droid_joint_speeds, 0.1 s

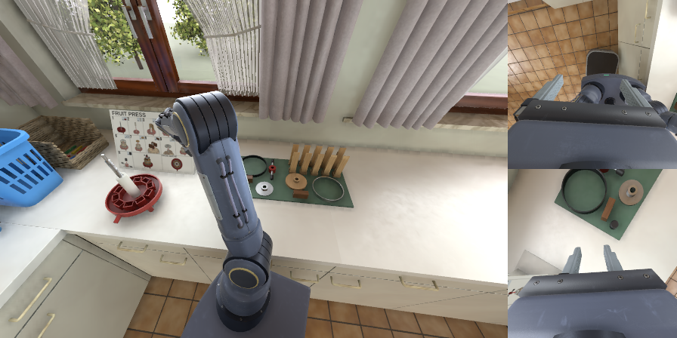R joints -8 20 -42 88 -31 73 111, 363 -507 174, -28 -33 -90, -76 65 0, 42. L joints -31 3 1 76 -18 111 28, 335 172 410, 0 0 -100, 0 -100 0, 110. Torso joints 583. Base. Head -69 46. Camera 1 -76 664, 25 -65 -72, -93 -36 0

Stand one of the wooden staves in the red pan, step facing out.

[0.69, -0.03, -0.28, -0.32, 0.60, 0.14, 0.11, 0.62, 0.00, 0.00, 0.00, 0.00, 0.00, 0.00, 0.00, 0.00, 0.000, 0.000, 0.000, 0.00, 0.00, 0.00]
